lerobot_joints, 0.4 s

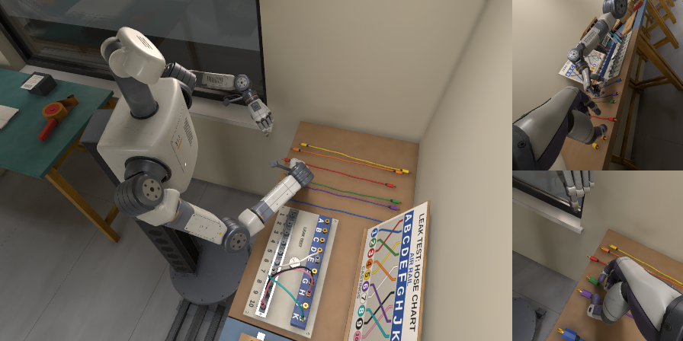R joints 34 -1 -50 73 57 -72 -27, 442 148 41, -30 6 -95, 22 98 0, 13, tips 17 27 106, 17 67 108, 7 43 74, -10 40 66, -21 39 59. L joints -44 46 27 121 102 -53 -82, 338 325 117, 34 -19 -92, -39 86 -32, 11, tips 15 -29 124, 16 -65 125, 7 -44 75, -10 -40 66, -22 -39 60. Torso joints 848. Base. Camera 476 -655 1203, -12 58 -81, 99 9 -8
{"right_j1.pos": 34.1, "right_j2.pos": -1.3, "right_j3.pos": -49.8, "right_j4.pos": 73.1, "right_j5.pos": 57.2, "right_j6.pos": -72.3, "right_j7.pos": -26.6, "right_grip.pos": 14, "right_thumb_x.pos": 17.0, "right_thumb_y.pos": 27.0, "right_thumb_z.pos": 106.0, "right_index_x.pos": 17.2, "right_index_y.pos": 67.1, "right_index_z.pos": 107.6, "right_middle_x.pos": 6.6, "right_middle_y.pos": 43.3, "right_middle_z.pos": 73.9, "right_ring_x.pos": -9.9, "right_ring_y.pos": 40.4, "right_ring_z.pos": 66.2, "right_little_x.pos": -21.2, "right_little_y.pos": 39.4, "right_little_z.pos": 59.2, "left_j1.pos": -43.8, "left_j2.pos": 46.0, "left_j3.pos": 27.4, "left_j4.pos": 121.3, "left_j5.pos": 102.1, "left_j6.pos": -52.8, "left_j7.pos": -82.1, "left_grip.pos": 11, "left_thumb_x.pos": 14.9, "left_thumb_y.pos": -29.0, "left_thumb_z.pos": 124.4, "left_index_x.pos": 15.5, "left_index_y.pos": -65.5, "left_index_z.pos": 125.0, "left_middle_x.pos": 6.6, "left_middle_y.pos": -43.6, "left_middle_z.pos": 74.5, "left_ring_x.pos": -9.9, "left_ring_y.pos": -40.2, "left_ring_z.pos": 65.9, "left_little_x.pos": -21.6, "left_little_y.pos": -39.2, "left_little_z.pos": 59.7, "t1.pos": 847.5, "forward.pos": 0.0, "left.pos": 0.0, "turn_left.pos": 0.0}

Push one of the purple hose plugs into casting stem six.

{"right_j1.pos": 28.1, "right_j2.pos": -0.5, "right_j3.pos": -52.7, "right_j4.pos": 76.8, "right_j5.pos": 53.4, "right_j6.pos": -68.3, "right_j7.pos": -25.2, "right_grip.pos": 14, "right_thumb_x.pos": 17.0, "right_thumb_y.pos": 27.0, "right_thumb_z.pos": 106.0, "right_index_x.pos": 17.1, "right_index_y.pos": 67.2, "right_index_z.pos": 107.6, "right_middle_x.pos": 6.1, "right_middle_y.pos": 43.5, "right_middle_z.pos": 73.7, "right_ring_x.pos": -9.9, "right_ring_y.pos": 40.3, "right_ring_z.pos": 66.0, "right_little_x.pos": -21.1, "right_little_y.pos": 39.0, "right_little_z.pos": 58.4, "left_j1.pos": -43.7, "left_j2.pos": 46.1, "left_j3.pos": 27.4, "left_j4.pos": 121.3, "left_j5.pos": 102.1, "left_j6.pos": -52.8, "left_j7.pos": -82.1, "left_grip.pos": 11, "left_thumb_x.pos": 14.8, "left_thumb_y.pos": -29.1, "left_thumb_z.pos": 124.4, "left_index_x.pos": 15.5, "left_index_y.pos": -65.2, "left_index_z.pos": 125.0, "left_middle_x.pos": 6.5, "left_middle_y.pos": -42.9, "left_middle_z.pos": 74.1, "left_ring_x.pos": -9.9, "left_ring_y.pos": -40.3, "left_ring_z.pos": 65.5, "left_little_x.pos": -21.4, "left_little_y.pos": -39.4, "left_little_z.pos": 60.1, "t1.pos": 847.6, "forward.pos": 0.0, "left.pos": 0.0, "turn_left.pos": 0.0}
